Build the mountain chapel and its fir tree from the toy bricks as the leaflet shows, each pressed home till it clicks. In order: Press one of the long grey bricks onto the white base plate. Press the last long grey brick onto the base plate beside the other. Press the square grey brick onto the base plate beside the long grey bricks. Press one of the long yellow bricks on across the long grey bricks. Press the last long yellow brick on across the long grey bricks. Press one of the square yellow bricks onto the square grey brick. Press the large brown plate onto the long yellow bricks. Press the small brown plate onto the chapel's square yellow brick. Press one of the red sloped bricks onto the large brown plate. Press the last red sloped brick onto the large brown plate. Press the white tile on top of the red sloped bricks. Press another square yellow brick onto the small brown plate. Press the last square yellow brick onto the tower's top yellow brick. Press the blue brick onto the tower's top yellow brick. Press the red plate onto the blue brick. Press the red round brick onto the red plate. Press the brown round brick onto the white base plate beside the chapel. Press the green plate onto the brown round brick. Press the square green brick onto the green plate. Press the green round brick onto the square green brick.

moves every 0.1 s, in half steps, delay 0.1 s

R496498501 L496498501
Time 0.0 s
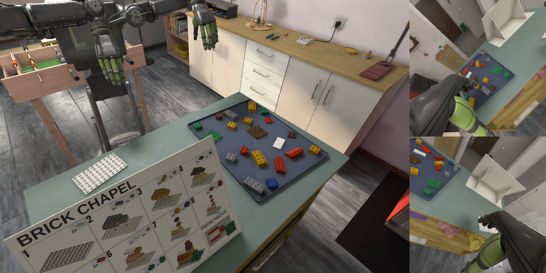C544 R422605445500600499544499410096t515488623i521606624m504606625r487607622l472604602e342556429 L499590485500600501457499590096t515512623i521394624m504394625r487393622l472396602e488570578

B502501496
B506505487
B512511475
B518516462
B524520451
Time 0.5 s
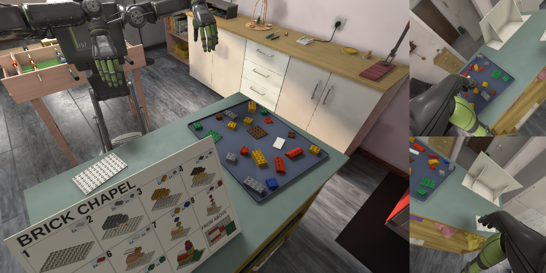C544 R420605440500600499539499408096t515488623i521606624m504606625r487607622l472604602e341556428 L499590477500600501462499593096t515512623i521394624m504394625r487393622l472396602e493570571

B528523442
B532526435
L495496497 B535528430
B537529426
B537529424
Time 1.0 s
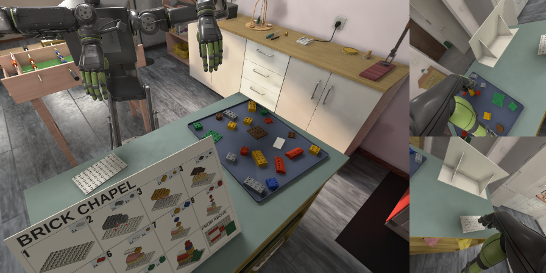C544 R416605418500600499515499401096t515488623i521606624m504606625r487607622l472604602e336556426 L502590434500600501485499599096t515512623i521394624m504394625r487393622l472396602e516570531

B536528426
B535527430
B532526435
B528523443
B523519452
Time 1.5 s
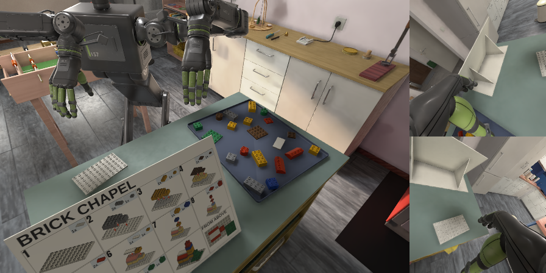C544 R405605394500600500489500401096t515488623i521606624m504606625r487607622l472604602e329556424 L492591388500600501512499599096t515512623i521394624m504394625r487393622l472396602e531569477

B518515463
B512510474
B506505487
hold
hold
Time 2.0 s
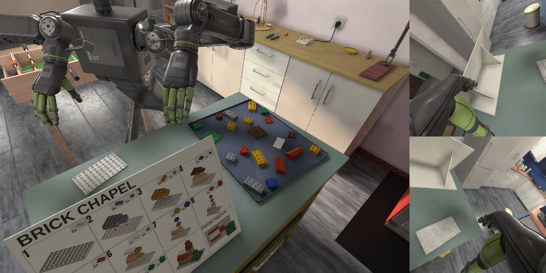C544 R398605387500600500478500402096t515488623i521606624m504606625r487607622l472604602e326556424 L484590371500600501523499597096t515512623i521394624m504394625r487393622l472396602e533570450

hold
hold
hold
hold
R499498502
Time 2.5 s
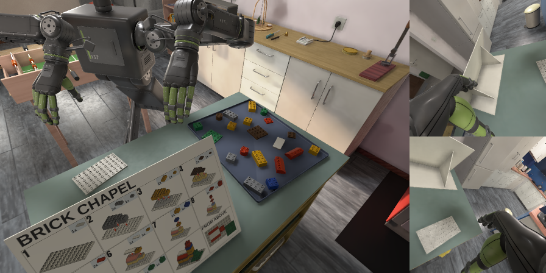C544 R398605387500600500478500402096t515488623i521606624m504606625r487607622l472604602e326556424 L484590372500600501522499597096t515512623i521394624m504394625r487393622l472396602e533570451

hold
hold
hold
hold
Li501500500r500511501l500502501
Li502500500m501500500r500542494l502524507
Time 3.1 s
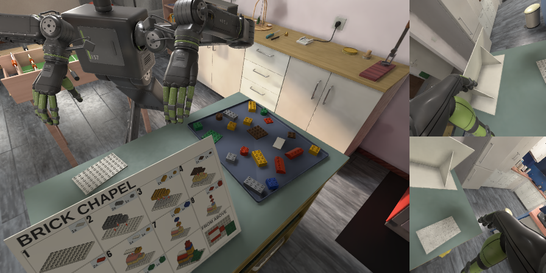C544 R398605387500600500478499402096t515488623i521606624m504606625r487607622l472604602e326556424 L484590372500600501522499597096t515512623i521394624m504394625r487393622l472396602e533570451

Lm502500500r502564467l506554496
Li502500500r503553448l507562468
Lr502525452l504540454
hold
Ll501500485
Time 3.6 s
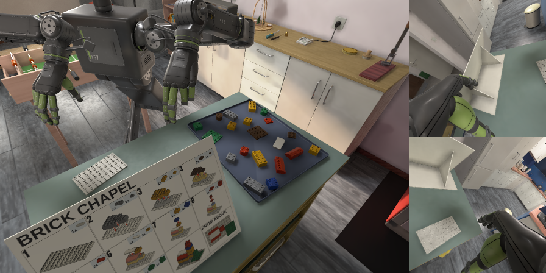C544 R398605387500600500478500402096t515488623i521606624m504606625r487607622l472604602e326556424 L484590372500600501522499597096t515512623i524395624m506394625r490460571l478462570e533570451

Lt500499500i500501500m500501500r500500497l501500494
R486498508 L510492497502496501500t500488501i500514501m500512500l501500496
R466498518 L526484491506492507500
R445498528 L549474482511486511500t500492501i500506500m500512500
R431498534 L568464475514478515500t500495500i500503500m500505500
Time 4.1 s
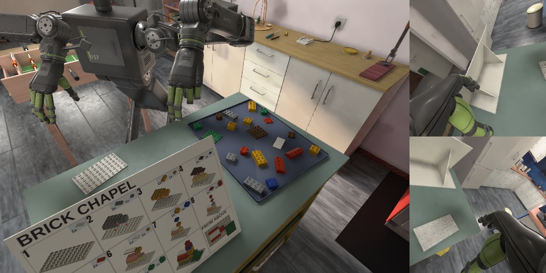C544 R394605389500600499478499402096t515488623i521606624m504606625r487607622l472604602e323556425 L488588370496600504518496598081t515502624i524408625m506404625r490460566l479461560e533568451

R421498539 L579458472516474519500t500495500i500502500m500502500
R421498539 L583458471516474519500t500488501i500507501m500503500r500500498l500500498
R423498538 L583460471514472519500t500495500i500503500m500504500r501500500l500500499
R423498538 L583460471512472520500t500502500i500499500m500501500r500500501l501500500
R421498539 L585460470512472522500l500500501
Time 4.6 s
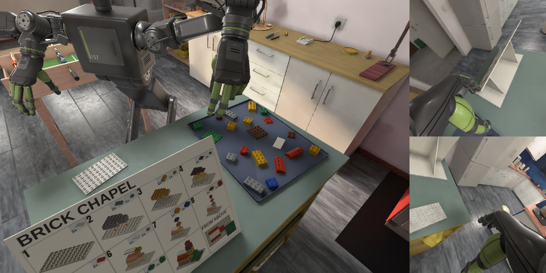C544 R373605399500600499478499402096t515488623i521606624m504606625r487607622l472604602e303557436 L510578362476596516496483598067t515493625i524412626m506410625r490460565l478461559e529555449

R421498539 L583460471512470522500
R431498534 L570466476509474518500
R445498526 L553472483506480513500
R466498518 L533482491502488508500
hold
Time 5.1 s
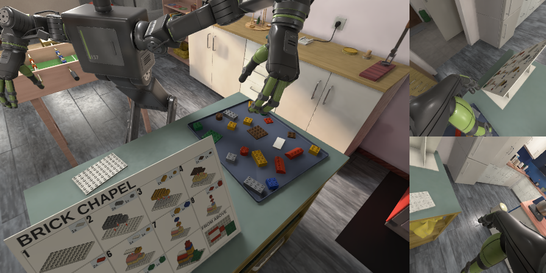C544 R355605407500600499478499402096t515488623i521606624m504606625r487607622l472604602e286561453 L528569354456588517478471593074t515498624i524409626m506409625r490460566l478461560e519546436

hold
R501498502
hold
hold
hold
R495498504 L495494505
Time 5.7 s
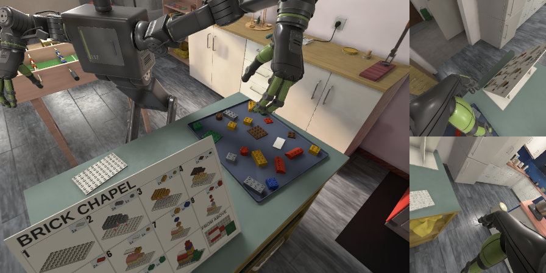C544 R354605408499600499478499402096t515488623i521606624m504606625r487607622l472604602e285562455 L529569354456588516478471593074t515498624i524409626m506409625r490460566l478461560e518545435

hold
hold
hold
L498508523499506496500t500498500i500502500m500502500
L500522546498514494500t500488500i500511500m500512500
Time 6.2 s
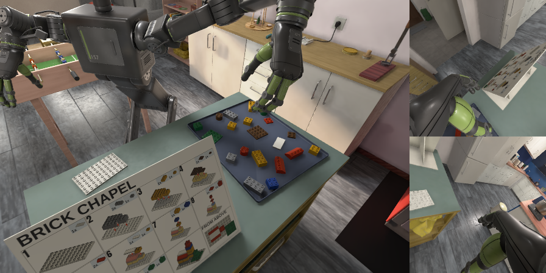C544 R354605408499600499478499402096t515488623i521606624m504606625r487607622l472604602e285562455 L528569354456588516478471593074t515498624i524409626m506409625r490460566l478461560e518545435

L503536570496520493500i500511500
L501548585495526491500t500489500i500511500m500512500e563598568
L499556592493530490500t500497500i500505500m500505500e556652543
Re502498499 L500554589493530490500t500498500i500505500m500504500e529678506
L498544573495524491500t500497500e502648485
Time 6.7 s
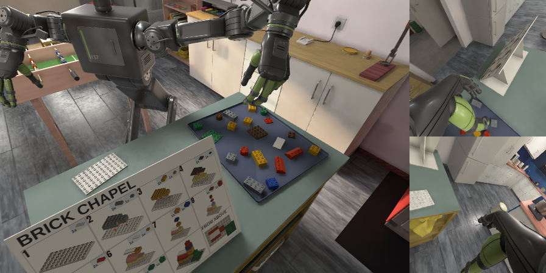C544 R354605408499600499478499402096t515488623i521606624m504606625r487607622l472604602e285562455 L529580373467592520495477597048t515485625i524422626m506423625r490460566l478461560e533568450

L497534555496518493500e493596490
L497530551498516494500i500502500m500502500e498556515
L499528550498516494500t500498500i500501500m501500500e503536534
L502532558496518495500e505534548
L502538566496520495500i500499500e504540557
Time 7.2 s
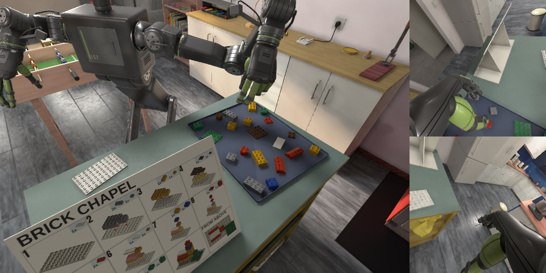C544 R354605408500600499478499402096t515488623i521606624m504606625r487607622l472604602e285562455 L529591388477595520511482598042t515483625i524425626m506426625r490460566l478461560e533594452

L501542572494522493500e499544565
L500548583492524492500e494550574
L500554589492528492500e487554587
L501558593492528492500e481546597
L502558595490528493500e476536606
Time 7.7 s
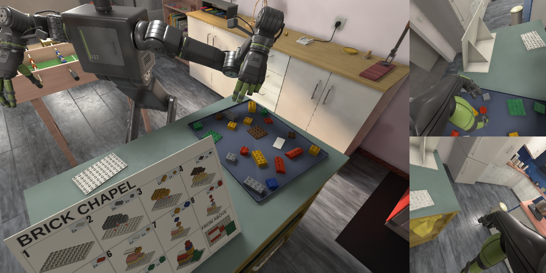C544 R354605408499600499478499402096t515488623i521606624m504606625r487607622l472604602e285562455 L531604409487598517531488594042t515482625i524425626m507425625r490460566l478461560e532608471

L502558595488528493500e468526615
L501558593488528495500e460520611
L500560589490528494500e452528590
L500566583491526496500e448528581
L501568572491522496500e446522573
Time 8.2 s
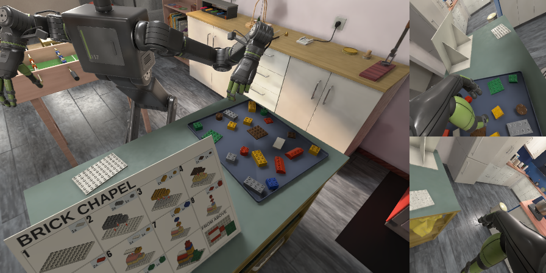C544 R354605408499600499478499402096t515488623i521606624m504606625r487607622l472604602e285562455 L532621435497600508554495584042t515482625i524424626m507425625r490460566l478461560e522617500

L503570562493518496500e447526554
L501576548493514498500e450532537
L500580535496512499500
L500570521
R498498499 L498550509500504500500
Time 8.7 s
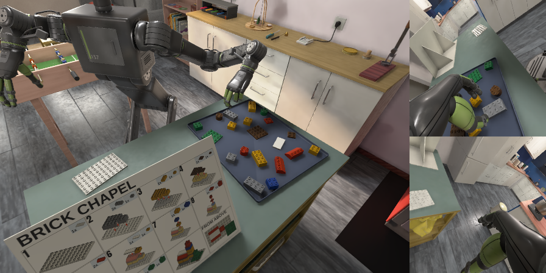C544 R354605408499600499478499402096t515488623i521606624m504606625r487607622l472604602e285562455 L533642450500600501567500574042t515482625i524424626m507425625r490460566l478461560e508624514

L498526501
hold
hold
hold
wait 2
L499498496
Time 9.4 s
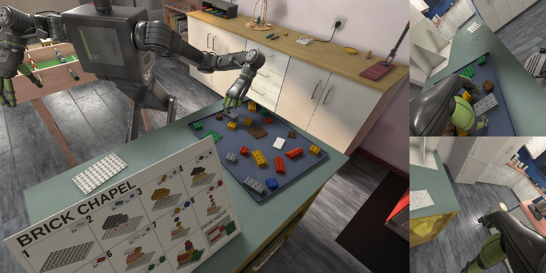C544 R354605408499600499478499402096t515488623i521606624m504606625r487607622l472604602e285562455 L533649451500600500569500573042t515482625i524424626m507425625r490460566l478461560e505627515

hold
hold
hold
L495510495
L491524490
L493528491
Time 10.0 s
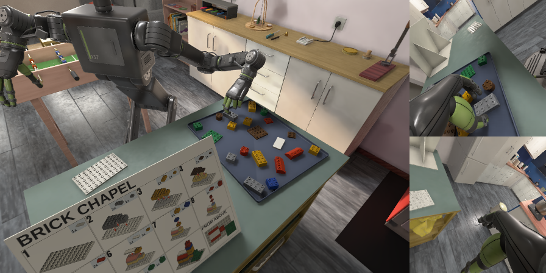C544 R354605408499600499478499402096t515488623i521606624m504606625r487607622l472604602e285562455 L533650450500600501569500573042t515482625i524424626m507425625r490460566l478461560e505627515

L497526497t500495500i500506500m500505500
L498518501
Lt500495500i500506500m500505500
L498500499t500495500i500505500m500505500
Lt500498500i500501500m500501500
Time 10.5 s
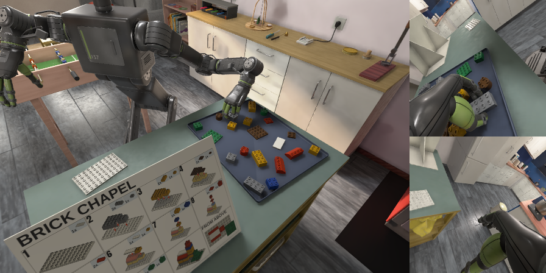C544 R354605408499600499478499402096t515488623i521606624m504606625r487607622l472604602e285562455 L532656450499600501569500573033t515477625i524430626m507429625r490460566l478461560e503629514

Lt500490498i499506499m499505499r500500499l501500499
Lt502479494i499510497m499509496r500500497l501500497
Lt502474491i498514496m499512495
Lt502478493i499512496m500510496r500500497
L498494501t502480494i499512497m500510497r500500497l501499497
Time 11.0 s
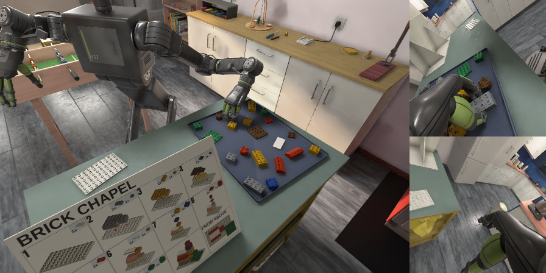C544 R354605408499600499478499402096t515488623i521606624m504606625r487607622l472604602e285562455 L532656449500600500569500573026t515474624i524433625m506432625r490460564l479461557e503630514

L498472501t502482495i499511497
L495448495499502498500t502482495m499509497r500500497
L467446478499512498500t501484496i498509498m499508498r500499497l500500498
L437456460500520500500t501486497l500500498
L419470448500526500500i499508498m500507498r500499497l500500498e526480489
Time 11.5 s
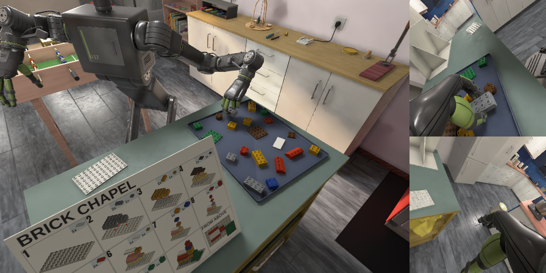C544 R354605408499600499478499402096t515488623i521606624m504606625r487607622l472604602e285562455 L529648448500600500571500570026t515474624i524433625m506432625r490460560l479460554e506627514

L411484442501530502500t501487497m500506498l500499498e529478486
L407494441501530502500t501488497i500506498m500505498r500499498e529492469
L406498439498530501500t501489498
L408498438498532501500t501490498i499505499m500504499r500499499l500499499
L409498440499532502500r499499499
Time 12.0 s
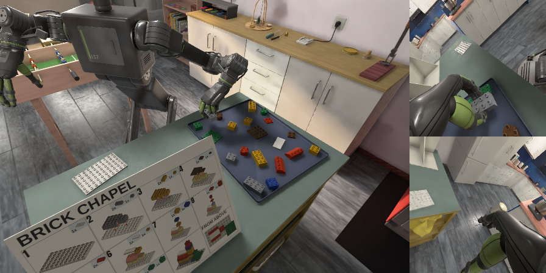C544 R354605408499600499478499402096t515488623i521606624m504606625r487607622l472604602e285562455 L506644432500600500587499548027t515475624i524433625m506433625r490459557l478459551e513625506

L409498440499530502500t501488497
L408498438498530501500
L406498439498530501500t501490498m500505498r500499500
L406500439500530500500e538472390
L409498440498530501500e532462383
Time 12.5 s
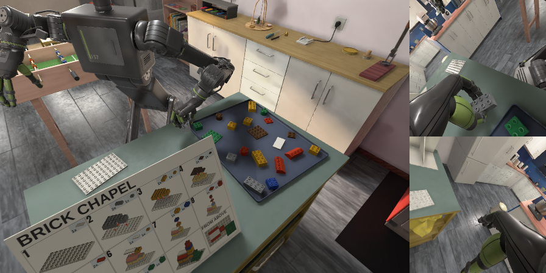C544 R354605408499600499478499402096t515488623i521606624m504606625r487607622l472604602e285562455 L481644416500600500598500520027t515475624i524433626m506432626r490458556l478458551e524621484

L414498443499530502500e527442382
L429498453499524502500e518440400
L448498463498516501500
L454498469499514502500
L456498471499514502500
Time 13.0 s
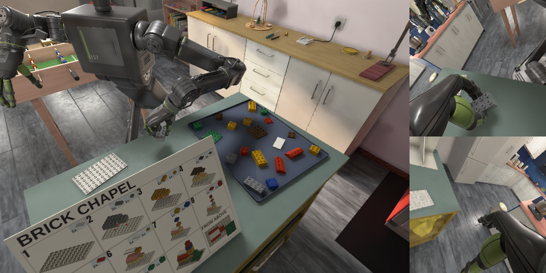C544 R354605408499600499478499402096t515488623i521606624m504606625r487607622l472604602e285562455 L460644403501600501600499496027t515475624i524433626m507433625r490457556l478458551e531606455

L451498466499516502500
L441498460498518501500
L432498457498522501500
L422498451498526501500
L414498445498528501500
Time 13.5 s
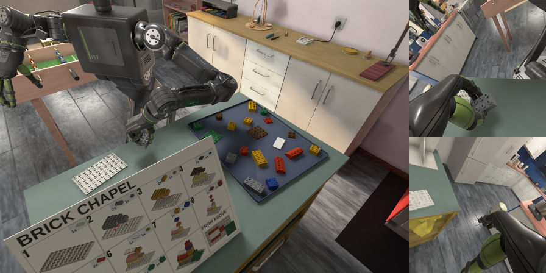C544 R354605408499600499478499402096t515488623i521606624m504606625r487607622l472604602e285562455 L445644393500600501598500479027t515475624i524433626m507433625r490457556l478458551e518617435

L409496442498530501500
L410496444498530501500
L410500446498530501500
L412504446500530500500
L419508448498528501500
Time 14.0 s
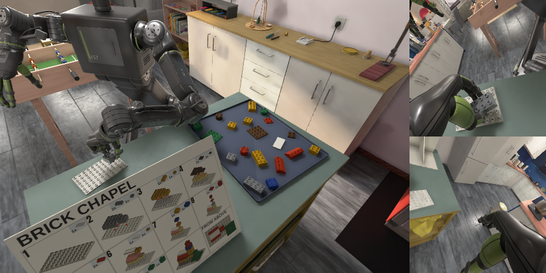C544 R354605408499600499478499402096t515488623i521606624m504606625r487607622l472604602e285562455 L420645377500600500588500452027t515475624i524433626m507433625r490457556l478458551e489622411

L427514454498524501500
L452524470498516501500
L475530486498508501500
L493520496
hold
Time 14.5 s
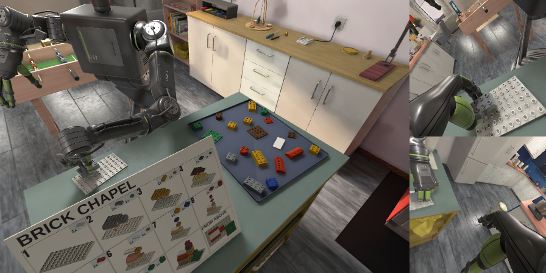C544 R353605408500600499478499402096t515488623i521606624m504606625r487607622l472604602e285562455 L404650367500600500577500436027t515475624i524433626m507433625r490457556l478458551e468618402

L502498501
L502498501500500500500
hold
L501498502
L496506501502500499500
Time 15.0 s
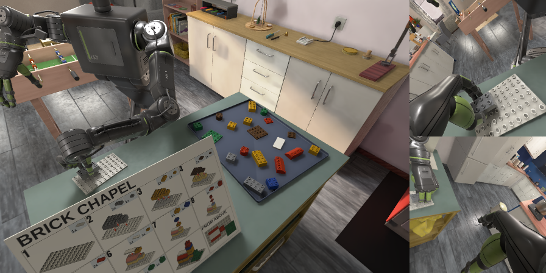C544 R354605408500600499478499402096t515488623i521606624m504606625r487607622l472604602e285562455 L404651366500600500577500436027t515475624i524433626m507433625r490457556l478458551e468618402

L492514502
L493512504502502499500
L499508502
L501504502
L501506502
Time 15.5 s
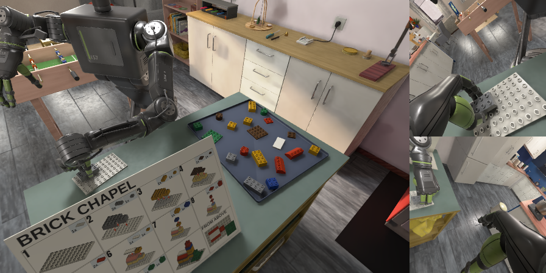C544 R353605408500600499478499402096t515488623i521606624m504606625r487607622l472604602e285562455 L402654367501600502576501435027t515475624i524433626m507433625r490457556l478458551e466619402

L501510502
L502518501t501486497i499507498m500506498l500500501
L502526501t502474492i499513496m499511496r500500501
L502534501t504462484i498519493m499517493
Lt504461484i498519494m499517493
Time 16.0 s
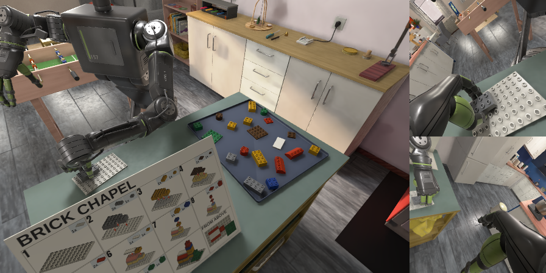C544 R354605408500600499478499402096t515488623i521606624m504606625r487607622l472604602e285562455 L402656367500600501576501435026t515475624i524434625m506434624r490457557l478458551e466620402

L502530501r500500499
Lt504462484l501500499
L503530503
L503528503t503471489i497515495m499513495
L502514501t501490498i499505499m500505499l500500501
L502500501t500501500i500499500m500499500r500500501
L501496502t500503500i501497500m500497500
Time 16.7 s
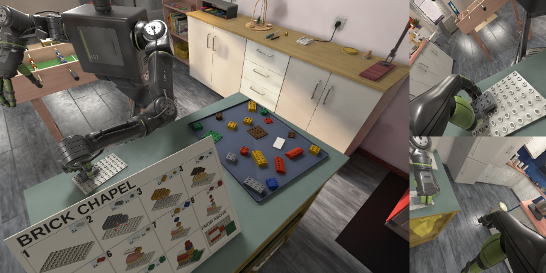C544 R354605408500600499478499402096t515488623i521606624m504606625r487607622l472604602e285562455 L402656366500600502576501435027t516475624i524433625m507433625r490457556l478458551e465620402

L502492501t500504500i500495500m500495500
L503476503t500504500i500494500m500494500r500500503l500500502
L501460504499500502500i499496500m500496500r500500504l501502505
L496466507499500504500t499501500m499499500r500500504l500501503
L489484513501500504500m499500501r500502506l501503504
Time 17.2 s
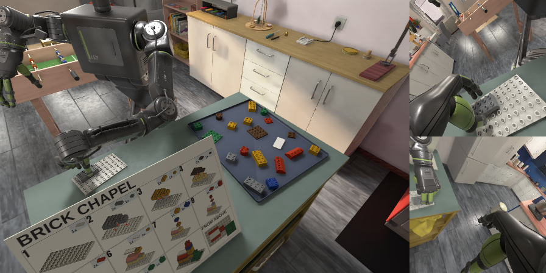C544 R354605408499600499478499402096t515488623i521606624m504606625r487607622l472604602e285562455 L402650366500600501576501435038t516480624i524427625m507427625r490458560l478459555e466618402

L481496522l501502503
L476500525501500502500
L485506519r500500502
L496512507501500502500r500500501l500499501
L501518502
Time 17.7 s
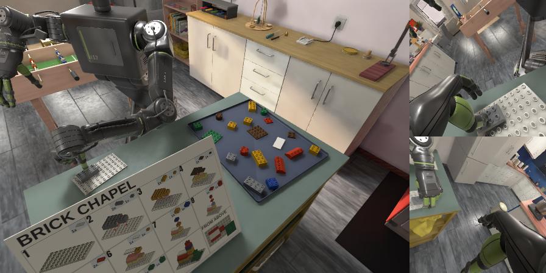C544 R353605408500600499478499402096t515488623i521606624m504606625r487607622l472604602e285562455 L398651371498600502576503435038t515480624i524427625m506427626r490459565l479462558e465620403

L502520501
L503526503l500500501
L502532501
Lt500499501
L502528501
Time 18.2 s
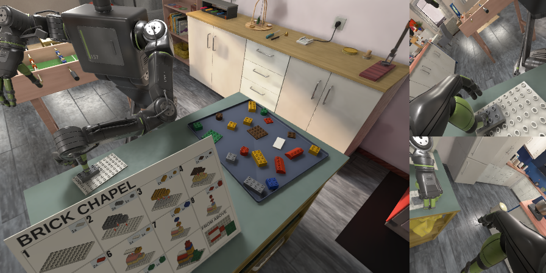C544 R354605408500600499478499402096t515488623i521606624m504606625r487607622l472604602e285562455 L397652371498600501576502435038t516479624i524427625m506427626r490460566l479461560e465621403

hold
Lt498500501
L503526503
L505512503
L505492503t497500501
L503470503t498500501
L505448503501496504500t499506501i500494501m500494500
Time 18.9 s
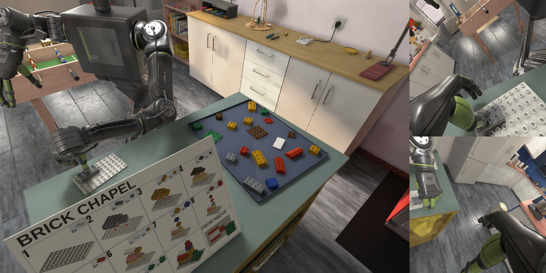C544 R353605407500600499478499402096t515488623i521606624m504606625r487607622l472604602e285562455 L398651371498600502576502435038t514479625i524427625m506427626r490460566l479461560e465621403

L526448505501486502500t501517500i500483501m500483500e532486497
L548458507502474499500i500484500
L560472506504466499500t501512499
L564486505504462499500
L564494505502462499500
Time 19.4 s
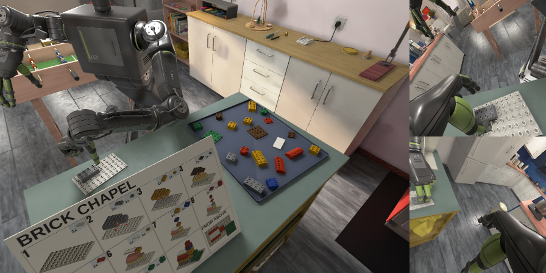C544 R354605408500600499478499402096t515488623i521606624m504606625r487607622l472604602e285562455 L408641372498600503588503453070t515495625i524410625m506410626r490460566l479461560e475619404

L562496506502464499500
L562496506502464499500
L562498506504464499500
L562498506504464499500
L559498504502464499500
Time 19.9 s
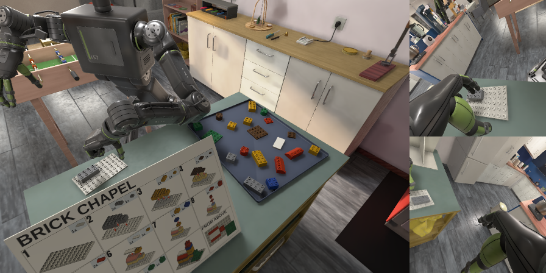C544 R354605408500600499478499402096t515488623i521606624m504606625r487607622l472604602e285562455 L425640373497600504599503486072t515496625i524410625m506410626r490460566l479461560e494621414

L560500506502462499500
L562500506502462499500
L562498506502464499500
L560498506504464499500
L560500506504464499500
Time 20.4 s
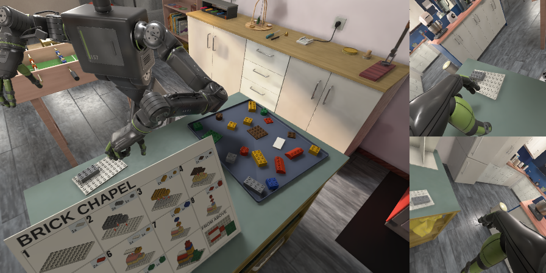C544 R354605408500600499478499402096t515488623i521606624m504606625r487607622l472604602e285562455 L442640373496600505597503522072t515496625i524410625m506410626r490460566l479461560e511619427

L561500504502464499500
L561498504502464501500
L559498504502464501500
L560500506502462501500
L561500504502462501500
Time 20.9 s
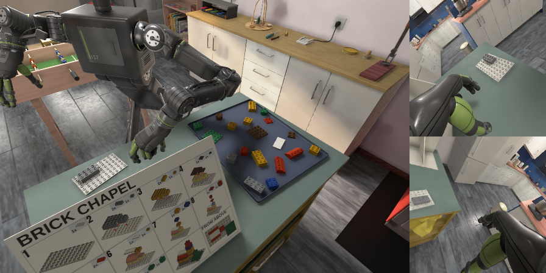C544 R354605408499600499478499402096t515488623i521606624m504606625r487607622l472604602e285562455 L459641374493600506584502555072t515496625i524410625m506410626r490460566l479461560e524611441

L559498504502464499500
L559498502502464499500
L559500502502464501500
L559500502502464501500
L561500502501464502500
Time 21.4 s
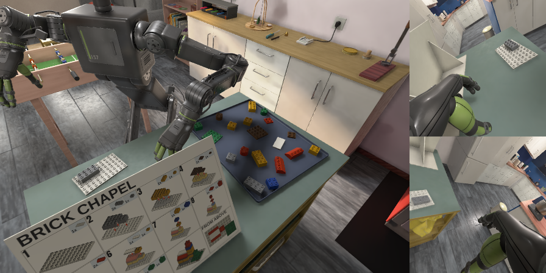C544 R354605408499600499478499402096t515488623i521606624m504606625r487607622l472604602e285562455 L476641374490599505559502580072t515496625i524410625m506410626r490460566l479461560e532603454

L561500502500464500500
L560500500502462499500
L560498498502462501500
L558498498502464501500
L558500498501464502500
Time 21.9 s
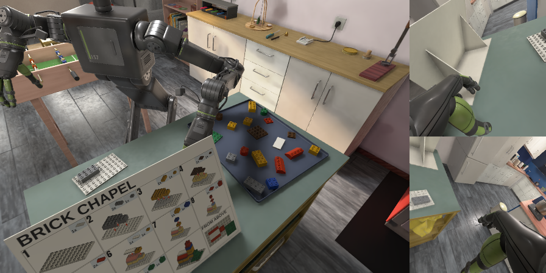C544 R354605408499600499478499402096t515488623i521606624m504606625r487607622l472604602e285562455 L493641373486599502527501596072t515496625i524410625m506410626r490460566l479461560e530612464

L559498496501464502500
L559498494501464502500
L558500492500462500500
L557500490500462500500
L556498486501464502500e502496499
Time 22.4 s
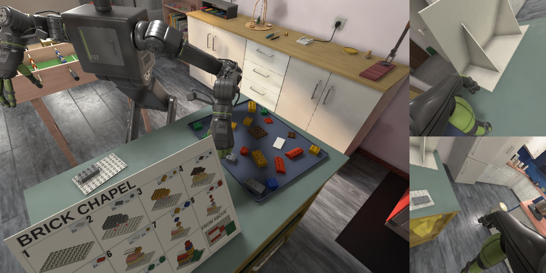C544 R354605408499600499478499402096t515488623i521606624m504606625r487607622l472604602e285562455 L509642371484599498492501600072t515496625i524410625m506410626r490460566l479461560e528616468

L556498484501464502500e503492495
L557498482499464502500e504492491
L556500478499462502500e504492484
L556500476501462502500
L555500474498464501500
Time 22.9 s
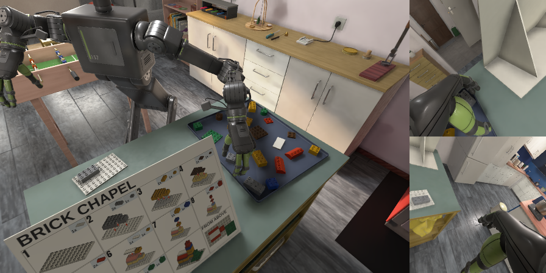C544 R354605408499600499478499402096t515488623i521606624m504606625r487607622l472604602e285562455 L525643365483598492458500591072t515496625i524410625m506410626r490460566l479461560e529615466

L553502473498466501500
L551506475498466501500
L549510476498466501500
L546516479499468502500
L535522484498476501500
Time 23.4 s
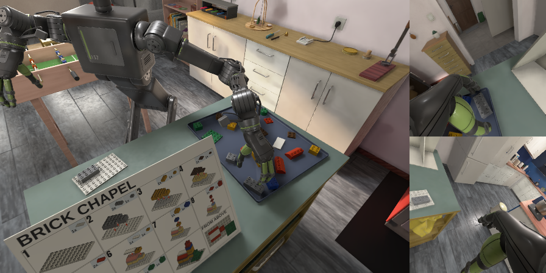C544 R354605408499600499478499402096t515488623i521606624m504606625r487607622l472604602e285562455 L540645357485598486431500572072t515496625i524410625m506410626r490460566l479461560e530611459

L522528490498484501500
L509518495
L502504499499498498500
hold
L497496503
